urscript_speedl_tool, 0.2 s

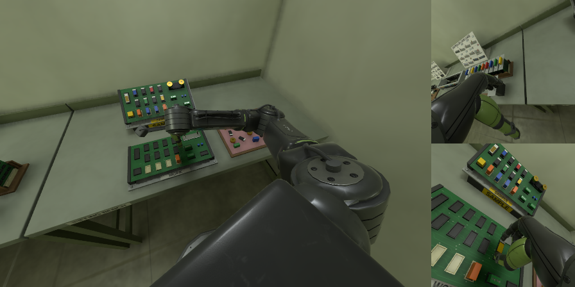R -148 452 383, -1 100 0, -31 -1 95, 16, tips 15 25 124, 15 68 125, 6 45 63, -10 43 56, -22 42 51. L -552 261 33, 1 100 0, 74 -1 -67, 96, tips 15 12 123, 21 -106 124, 4 -106 125, -13 -107 122, -28 -104 102. Base. Head -36 51. Camera 524, 0 77 63, 100 0 0

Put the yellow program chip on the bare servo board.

speedl(in_tool([0.102, -0.008, 0.090, 0.01, 0.01, -0.17]), a=5) # right
rq_move(253) # right
set_thumb([0.000, 0.000, 0.000]) # right
set_index([0.000, 0.000, 0.000]) # right
set_middle([0.000, 0.000, 0.000]) # right
set_ring([0.000, 0.000, 0.000]) # right
set_little([0.000, 0.000, 0.000]) # right
speedl(in_tool([-0.003, -0.001, 0.001, 0.00, 0.00, 0.00]), a=5) # left
rq_move(0) # left
set_thumb([0.000, 0.000, 0.000]) # left
set_index([0.000, 0.000, 0.000]) # left
set_middle([0.000, 0.000, 0.000]) # left
set_ring([0.000, 0.000, 0.000]) # left
set_little([0.000, 0.000, 0.000]) # left
set_base([0.000, 0.000, 0.00])
set_head([0.00, 0.00])
